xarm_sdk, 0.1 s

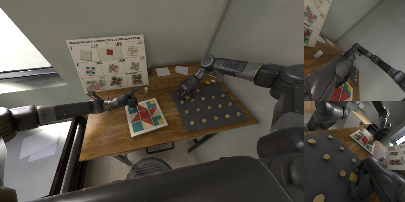R 434 -299 984, -5 -1 -100, -26 96 0, 13, tips 17 27 106, 17 66 108, 7 43 74, -10 40 66, -21 39 59. L 346 -3 1090, -69 -72 5, -72 68 -13, 0, tips 54 -100 78, 23 -47 56, 6 -37 54, -12 -35 50, -28 -38 61. Base. Head -10 52. Camera 67 -14 1475, 60 -11 -79, -17 -98 0
right.set_servo_cartesian([433.9, -299.4, 983.7, 179.9, -3.1, -164.8])
right.set_gripper_position(112)
right.move_thumb(17.2, 27.1, 106.4)
right.move_index(17.3, 66.4, 107.6)
right.move_middle(6.6, 43.2, 74.3)
right.move_ring(-9.6, 40.0, 65.9)
right.move_little(-21.0, 39.2, 59.2)
left.set_servo_cartesian([346.1, -3.3, 1089.8, -67.6, -81.9, 113.8])
left.set_gripper_position(0)
left.move_thumb(54.3, -99.8, 77.7)
left.move_index(22.8, -46.7, 56.4)
left.move_middle(5.8, -37.4, 54.4)
left.move_ring(-12.1, -35.2, 49.6)
left.move_little(-28.0, -37.6, 61.3)
base.move(0.0, 0.0, 0.0)
head.move(-10.1, 52.0)

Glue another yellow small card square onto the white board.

right.set_servo_cartesian([433.8, -299.6, 983.6, 179.9, -3.1, -164.7])
right.set_gripper_position(84)
right.move_thumb(17.1, 27.5, 106.4)
right.move_index(17.2, 62.2, 107.6)
right.move_middle(6.6, 43.2, 74.5)
right.move_ring(-9.6, 40.0, 65.5)
right.move_little(-20.9, 39.2, 58.8)
left.set_servo_cartesian([347.6, -1.0, 1086.8, -68.1, -81.9, 114.3])
left.move_thumb(54.3, -99.8, 77.8)
left.move_index(22.9, -48.6, 55.2)
left.move_middle(5.5, -41.5, 54.5)
left.move_ring(-12.5, -37.2, 47.4)
left.move_little(-28.6, -39.5, 59.5)
base.move(0.2, 0.0, 0.0)
head.move(-10.0, 51.9)
